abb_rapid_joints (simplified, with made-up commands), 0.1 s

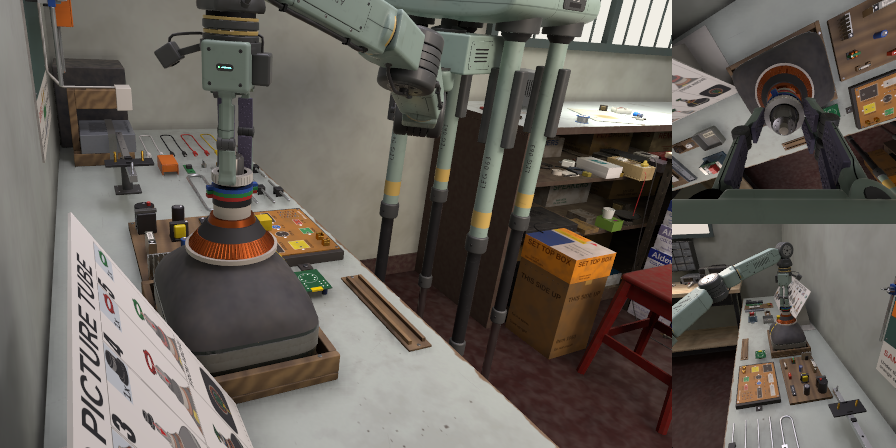R joints -37 111 85 41 80 109 37, 855 167 1021, 0 1 -100, -70 -72 -1, 48. Torso joints 591. Base. Camera 1225 697 1209, -68 -63 -38, -70 71 8
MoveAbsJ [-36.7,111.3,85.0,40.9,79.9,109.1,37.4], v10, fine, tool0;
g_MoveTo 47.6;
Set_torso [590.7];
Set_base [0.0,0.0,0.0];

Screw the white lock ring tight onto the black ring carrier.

MoveAbsJ [-36.7,110.7,84.0,40.9,80.4,109.5,65.7], v40, fine, tool0;
g_MoveTo 42.1;
Set_base [0.1,0.1,0.0];
